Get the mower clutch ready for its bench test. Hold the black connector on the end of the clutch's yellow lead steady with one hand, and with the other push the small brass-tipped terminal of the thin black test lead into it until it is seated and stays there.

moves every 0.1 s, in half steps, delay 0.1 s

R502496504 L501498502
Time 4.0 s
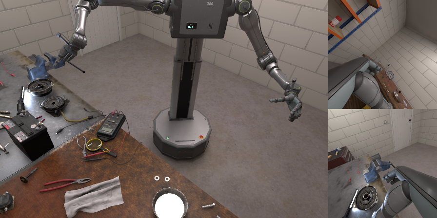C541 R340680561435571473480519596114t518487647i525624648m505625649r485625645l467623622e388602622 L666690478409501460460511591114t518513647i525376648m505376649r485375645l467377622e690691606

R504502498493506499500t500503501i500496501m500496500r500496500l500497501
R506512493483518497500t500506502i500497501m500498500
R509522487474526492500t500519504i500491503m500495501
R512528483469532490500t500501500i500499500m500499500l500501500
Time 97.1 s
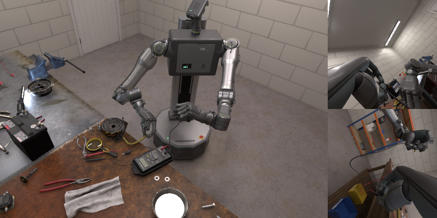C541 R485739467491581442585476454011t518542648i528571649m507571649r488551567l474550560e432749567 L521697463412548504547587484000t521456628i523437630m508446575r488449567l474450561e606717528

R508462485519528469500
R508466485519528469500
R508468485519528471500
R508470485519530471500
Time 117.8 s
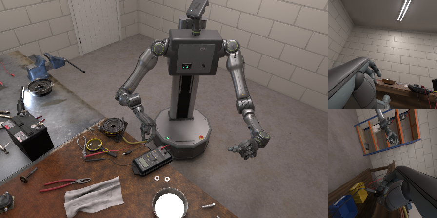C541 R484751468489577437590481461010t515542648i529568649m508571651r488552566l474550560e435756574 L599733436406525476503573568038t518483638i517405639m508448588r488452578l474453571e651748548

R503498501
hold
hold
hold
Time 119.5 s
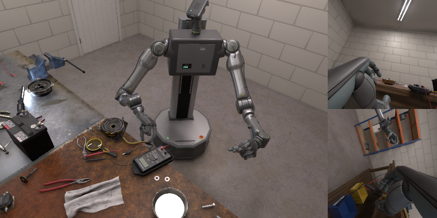C541 R484751468489577437590481461031t518532648i528579649m508580649r488548579l475547570e435756574 L599733436406525476503573568038t518483638i517405639m508448588r488452578l474453571e651747548

R501484513
R504468522t500498500i500503500m500502500
R506452522
R505436515t500498500
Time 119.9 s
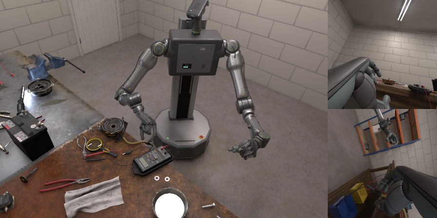C541 R484750469489577437590481461031t518531648i528580649m508581649r488548579l474547571e434755574 L599733436406525476503573568038t518483638i517405639m508448588r488452578l474453571e651747548

R503424505t500496500i500504500m500504500
R501412497t500498500i500501500m500502500
R498406492t500495500i500504500m500504500
R498404490t500493500i500506500m500506500
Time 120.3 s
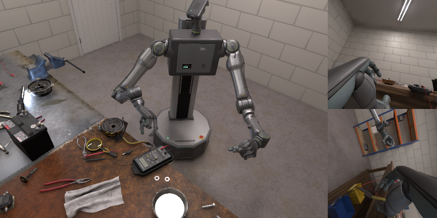C541 R485738470489577437590481461039t518528648i528584649m508584649r488548579l474547571e430748570 L599733436406525476503573568038t518483638i517405639m508448588r488452578l474453571e651747548

R491406491502498504500t500491500i500509500m500509500
R479410492505496506500
R454428495513492514500
R428446498521490521500
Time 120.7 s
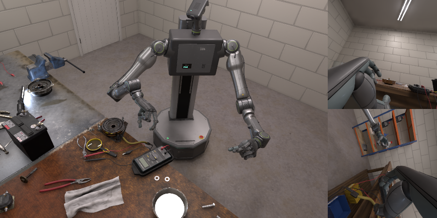C541 R483723469488577438591483462056t518519648i528592649m508593649r488548579l474547571e425736561 L599733436406525476503573568038t518483638i517405639m508448588r488452578l474453571e651747548

R411464504525488526500
R408474506526486527500
R435484506518490520500
hold
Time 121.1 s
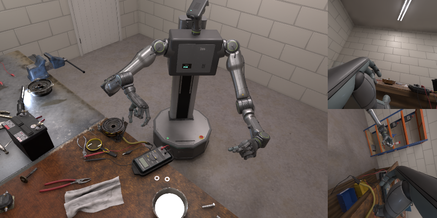C541 R472717469483582445594497466058t518518648i528593649m508594649r488548579l474547571e418721558 L599733436406525476503573568038t518483638i517405639m508448588r488452578l474453571e651748548

R491496504504498505500
hold
hold
hold
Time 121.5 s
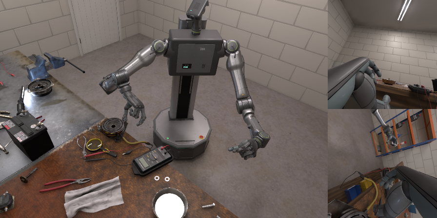C541 R465716469479584450595506470058t518518648i528593649m508594649r488548579l474547571e417718557 L599733436406525476503573568038t518483638i517405639m508448588r488452578l474453571e651748548

Rt500499501i499502501m500499500
Rt500492501i498509502m499487494
Rt500482501i494517501m498469476
Rt501475499i494525498m499463454
Rt500477498i493518498m501475450
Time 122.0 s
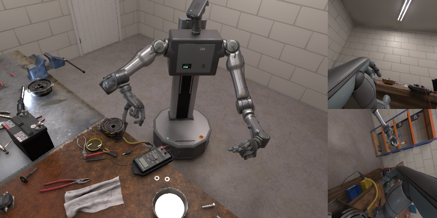C541 R465716469479584450595506470065t518505649i524607651m506569632r488548579l474547571e417718557 L599733436406525476503573568038t518483638i517405639m508448588r488452578l474453571e651748548

Ri495512498
Rt500495499m501499488
Rm500500496
hold
R492498502502500504500t500503501i500497501
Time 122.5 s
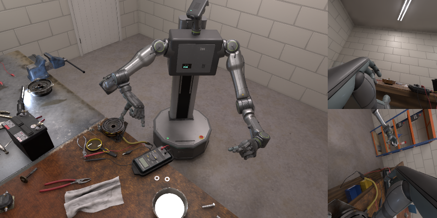C541 R465716469479584450595506470083t518487647i518622648m507552590r488548579l474547571e417718557 L599733436406525476503573568038t518483638i517405639m508448588r488452578l474453571e651748548

R475502503508496507500t500506501i500493501
R458504504513494514500t500509501i500491501
R449508504517492516500t500510500i500490500
R447508505515492517500t500510500i500490500
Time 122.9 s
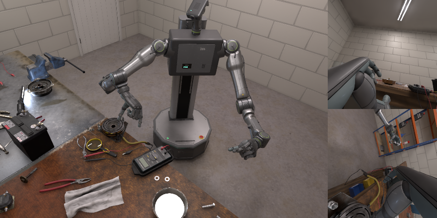C541 R460717469476585454595512472070t518495648i518613650m507552589r488548579l474547571e417717556 L599733436406525476503573568038t518483638i517405639m508448588r488452578l474453571e651748548

R447508505515492517500t500511500i500491500
R445508506515492517500t500511500i500490500
R447506505517492516500t500511500i500491500
R456504505514494516500t500510500i500492500
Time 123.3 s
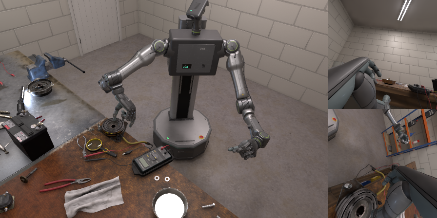C541 R451719470470586460595523478050t518509648i518600650m507552589r488548579l474547571e416714555 L599733436406525476503573568038t518483638i517405639m508448588r488452578l474453571e651748548

Rt500508499i500493499m500500499r500500499l501500499
R491500504t500498500i500500499r500499500l501500500
R499498503501500502500t500499500i500499500r500499500
Rt500502500i500498500r500500501
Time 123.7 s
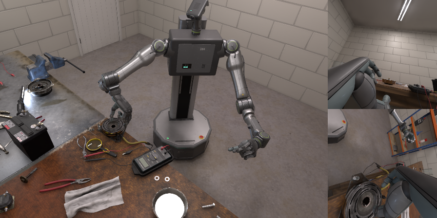C541 R446719471466587464594529482041t518515648i518594649m507552588r488548579l475547570e417712554 L599733436406525476503573568038t518483638i517405639m508448588r488452578l474453571e651748548

Rt501517498i501484498m500499498r500501498l500500498
R502502504t500501500i500501500m500500501r500501500l500499500
R502520504t499497500l500500501
R503542505t499493501i499508501r500500501
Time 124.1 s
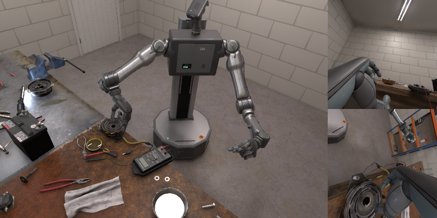C541 R446720471466587464594529482031t518522648i519589649m507552588r488548578l475546570e417712553 L599733436406525476503573568038t518483638i517405639m508448588r488452578l474453571e651748548

R503552505
R502548504
R502540504
R502532504
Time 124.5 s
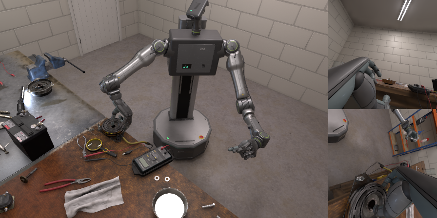C541 R446728471466587464594529482038t518517648i518594649m507552589r488548579l475547571e417717556 L599733436406525476503573568038t518483638i517405639m508448588r488452578l474453571e651748548

R502522504
hold
hold
Rt502501500
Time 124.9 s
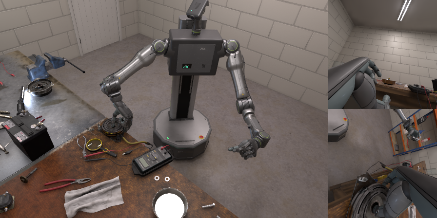C541 R446731471465586463594530481039t516517648i518594649m507552589r488548579l475547571e417720558 L599733436406525476503573568038t518483638i517405639m508448588r488452578l474453571e651747548

Rt503502500
hold
Rt502505500i500496500
Rt502508500i500493500
Rt502511500i500490500
Rt502512500i500500499
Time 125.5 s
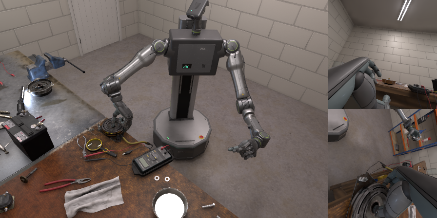C541 R446731471465586463593530481037t516517648i518591650m507552589r488548579l475547571e418720557 L599733436406525476503573568038t518483638i517405639m508448588r488452578l474453571e651747548

Rt502513500
Rt501505500i500501500
Rt500511498i501484498m500500498r500500498l500500498
Rt501524493i503469493m500500496r500500496l500500497
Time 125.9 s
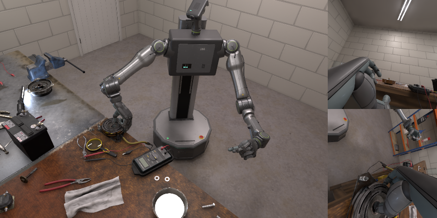C541 R445732471466587464594529481029t518525648i518591649m507552589r488548579l475547571e417720558 L599733436406525477503573568038t518483638i517405639m508448588r488452578l474453571e651747548

Rt503536487i505460487l501500497
Ri505462488m500500496r500500496l501501497
Rt504538487i506461487m500500496r500500497l501501497
Rr500500497l501501497
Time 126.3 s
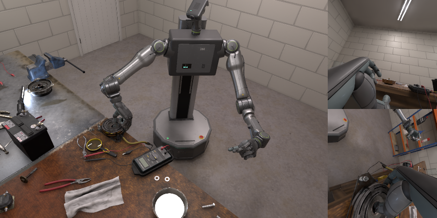C541 R446732471466587464594529482026t518526648i517588649m507552584r488548575l475547568e417720558 L599733436406525476503573568038t518483638i517405639m508448588r488452578l474453571e651748548

Rm500500496r500500497l500501497
hold
Rt501537487m501500496r500501497l500500497
hold
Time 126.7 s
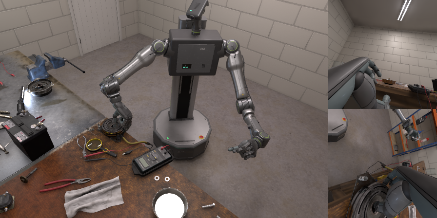C541 R446732471467587463594528481026t520527648i520589649m507552579r489548571l475549564e417720558 L599733436406525476503573568038t518483638i517405639m508448588r488452578l474453571e651748548

R502494508m500501497r500501497l500501498
R492492517
R480490532501502502500m500501498r499501498l500501499
R462490547502502504500
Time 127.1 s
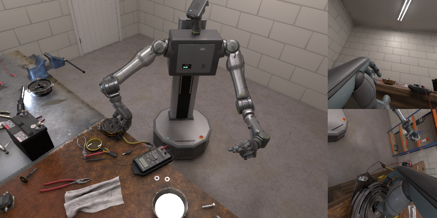C541 R445732471467587463594528481026t519528648i520590650m507553575r489549568l474549561e416720559 L599733436406525476503573568038t518483638i517405639m508448588r488452578l474453571e651748548

R446490559504504503500
R437490563t503535488i503459486r500502499
R433490565504502503500
R431490565504502505500 L504498503
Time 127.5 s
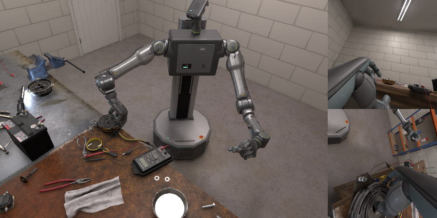C541 R437732480467588465594527480026t519528648i520589650m508554575r488551567l474550561e408715569 L599733436406525477503573568038t518483638i517405639m508448588r488452578l474453571e651748548

R431490565506500504500
R431488565506500504500
R431488565506500504500
R430488564506500504500
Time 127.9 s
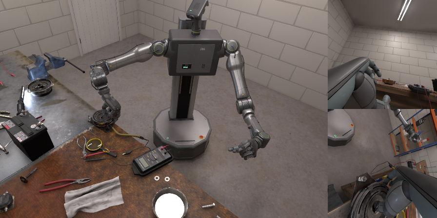C541 R427732488468589467594527481026t519528648i520590650m508554575r488551566l474550561e398704583 L599733436406525476503573568038t518483638i517405639m508448588r488452578l474453571e651747548

R430488564506500504500
R430488562506498504500
R429488560506498504500
R428488558508498503500
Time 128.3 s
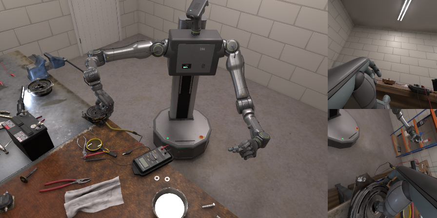C541 R414732499468590469595528483026t519528648i520590650m508554575r488551566l474550561e391690596 L599733436406525477503573568038t518483638i517405639m508448588r488452578l474453571e651747548

R424488555508500503500
R423488552508500503500
R420488546508502503500
R418488541508502503500
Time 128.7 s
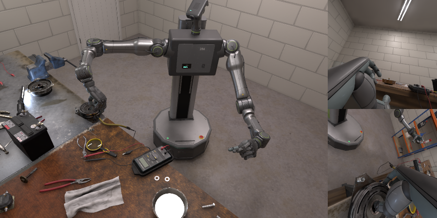C541 R402732507469591473595527485026t519528648i520590650m508554575r488551566l474550561e389675605 L599733436406525476503573568038t518483638i517405639m508448588r488452578l474453571e651747548

R418490537
R415490531
R416490528503500505500
R414490525
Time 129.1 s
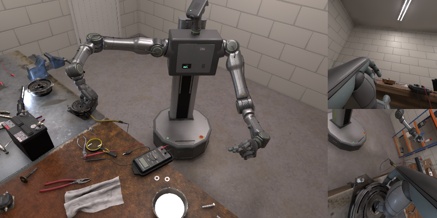C541 R387732512470592475595527485026t519528648i520590650m508554575r488551566l474550561e389668608 L599733436406525476503573568038t518483638i517405639m508448588r488452578l474453571e651747548

R415490520500498504500
R411492518498496505500t500532489
R409494514495494504500t494529490
R407498513494494505500t489524492
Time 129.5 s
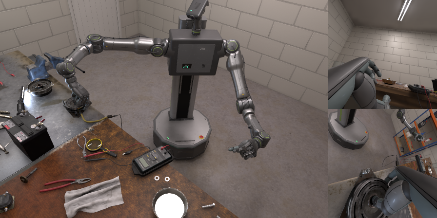C541 R373731515469591474595528485022t530534646i518595650m508554575r488551566l474550561e389670608 L599733436406525476503573568038t518483638i517405639m508448588r488452578l474453571e651747548

R411498513491492504500
R412500515490492507500
R415500516490492507500
R425500515492494506500
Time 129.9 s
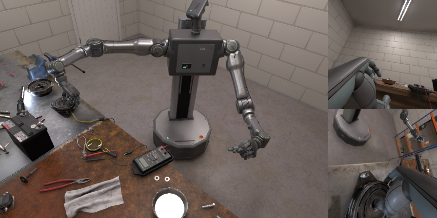C541 R358731516470590467595527488024t522532647i519593650m508554575r488551566l474550561e389676605 L599733436406525476503573568038t518483638i517405639m508448588r488452578l474453571e651747548

R437500512492496506500t497528491i505454485
R451500510494496505500t498531490
R458500509494496507500
R469500506t499534488
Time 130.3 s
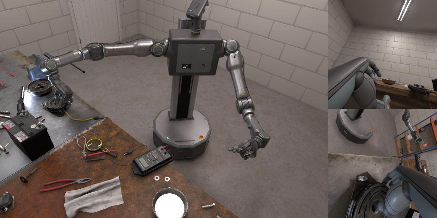C541 R348731517472588462596526489026t520528648i524590650m508554575r488551566l474550561e390681600 L599733436406525476503573568038t518483638i517405639m508448588r488452578l474453571e651747548

R482500504
hold
hold
hold
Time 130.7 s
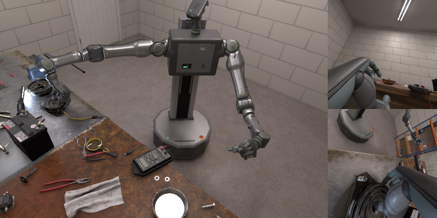C541 R345731517472588460596526490026t520528648i524590650m508554575r488551566l474550561e391682597 L599733436406525476503573568038t518483638i517405639m508448588r488452578l474453571e651747548

hold
Rt501535488
hold
hold
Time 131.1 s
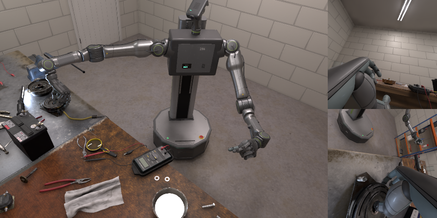C541 R345731517472588461596526490027t520527648i524590650m508554575r488551566l474550561e391682597 L599733436406525476503573568038t518483638i517405639m508448588r488452578l474453571e651747548

hold
hold
Rt502535488
hold
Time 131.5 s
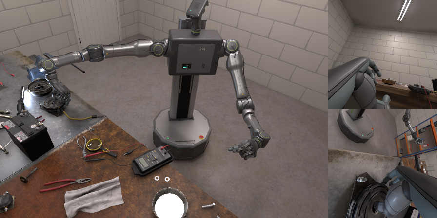C541 R345731518472588461596526490027t520527648i524589650m508554575r488551566l474550561e391682597 L599733436406525476503573568038t518483638i517405639m508448588r488452578l474453571e651747548

hold
Rt503536488
hold
hold
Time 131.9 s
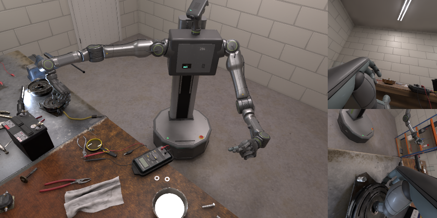C541 R345731517472588461596526490027t521527648i524589650m508554575r488551566l474550561e391682597 L599733436406525476503573568038t518483638i517405639m508448588r488452578l474453571e651747548

hold
hold
hold
Rt504537487i499459485
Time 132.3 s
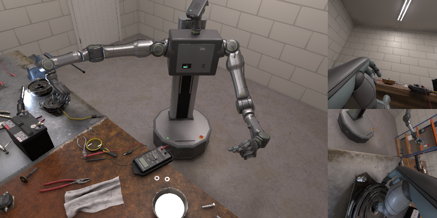C541 R345731517472588461596527490027t521526648i525589650m508554575r488551566l474550561e391682597 L599733436406525476503573568038t518483638i517405639m508448588r488452578l474453571e651747548

hold
hold
hold
R502496499 L501498502
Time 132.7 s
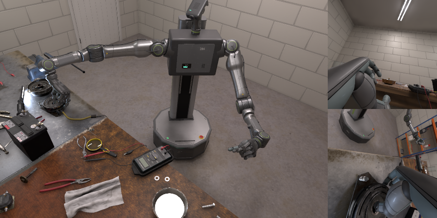C541 R344732518471587461596528491027t519527648i519589649m508554575r488551566l474550561e391682597 L599733436406525477503573568038t518483638i517405639m508448588r488452578l474453571e651747548

hold
hold
L502498504
hold
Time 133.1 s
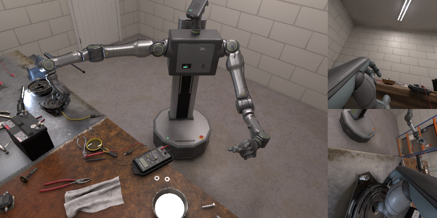C541 R344732517470587461595529491027t520527648i518589649m508554575r488551566l474550561e391682597 L599733436406525476503573568038t518483638i517405639m508448588r488452578l474453571e651747548

R504496503
hold
hold
hold
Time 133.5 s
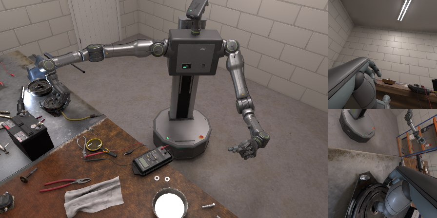C541 R344732517470587461595529490027t520527648i518589649m508554575r488551566l474550561e390682597 L599733436406525476503573568038t518483638i517405639m508448588r488452578l474453571e651747548

Rt502521495i502477495
Rt500502500i500498500
Rt500499500i500501500
hold
Rt500499500i500501500
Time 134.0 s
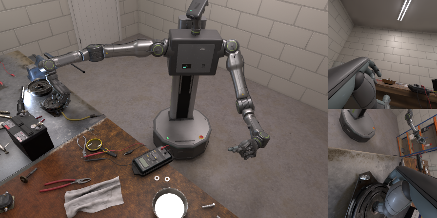C541 R344732517469587461595529490029t520525648i518590649m508554575r488551566l474550561e390682598 L599733436406525476503573568038t518483638i517405639m508448588r488452578l474453571e651747548

hold
Rt500496500i500504500
Rt499492500i501506500m500499506r500498505l500498504
Rt498494500i500505500m500499507r500498504
Ri500501500m500500507r500498508l501498507
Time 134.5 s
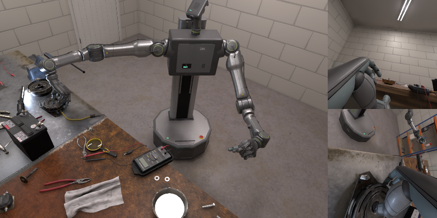C541 R344732517469587461595529490035t520521648i518594649m508553576r488551568l474549562e390682598 L599733436406525476503573568038t518483638i517405639m508448588r488452578l474453571e651747548

Rt498500500i500498500m500500507r500499505
Ri500497500m500499506r500500504
Rt497500500i500497500m499499505r500500502l500500502
Rt497500499r500500502l500500502
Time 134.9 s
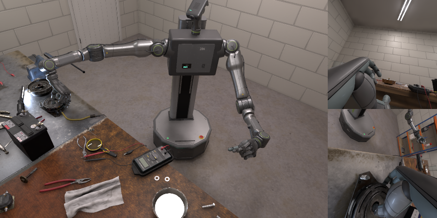C541 R344732517469587461595529490037t520519648i518595650m508552586r488549575l475547568e390682598 L599733436406525476503573568038t518483638i517405639m508448588r488452578l474453571e651747548

Rm500500501r500500502
Rt497500499r500500502l501500501
R504494503t497499500r500499502
R504480503
R504462503
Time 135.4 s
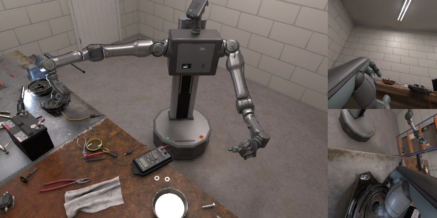C541 R344732517469587461595529490036t519519648i518593650m508552588r488548578l475547570e390682598 L599733436406525476503573568038t518483638i517405639m508448588r488452578l474453571e651747548

R504440503t496499500
R505428502t499500500
R526428485497506499500t501500500
R553438466495512498500t502500500
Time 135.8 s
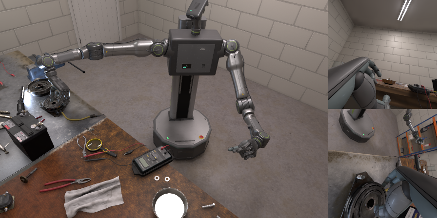C541 R344724517469587461595529490036t516519648i518593650m508552588r488548579l475547570e391678597 L599733436406525476503573568038t518483638i517405639m508448588r488452578l474453571e651747548

R583460446494518496500
R601478433492522497500t501501500i500498500
R611492426491526495500t501502500i500497499
R615498424489526496500t501510499i501489498m500500498r500500498l500500499
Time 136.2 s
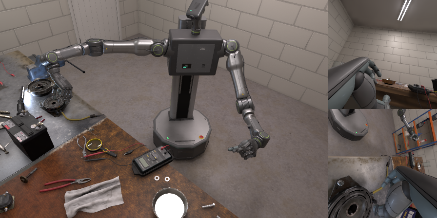C541 R355716509466586462594528481036t518519648i518592650m508552588r488548579l475547570e390672601 L599733436406525476503573568038t518483638i517405639m508448588r488452578l474453571e651747548

R616500423489526494500t500502500i500498500m499500500r499500500l500500501
R615500421489526494500t500503501i500497501m500500501l500500501
R615498421488526493500t499502501i499498501r500500501
R615498420487526495500t500504500
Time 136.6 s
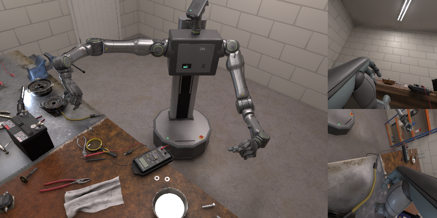C541 R373717496462585464590525465029t518523648i518587649m507552588r488548579l475547571e390673601 L599733436406525476503573568038t518483638i517405639m508448588r488452578l474453571e651747548

R615498420487526495500t500506500i500494500
R615498420487526495500t500505500i500495500
R613496420489528494500t500502500i500498500
R613496420489528494500t501509498i501491498m500500498r500500498l500500498
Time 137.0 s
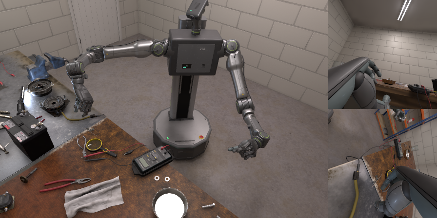C541 R391717483459584465584520450019t518529648i518581650m508552589r488548579l475547571e392685593 L599733436406525476503573568038t518483638i517405639m508448588r488452578l474453571e651747548

R613496420489528496500t500502500i500499500m499500500r500500499l500499500
R613498420489526496500
R613498420489526496500m500500501r500500501l500500501
R614498422489526496500
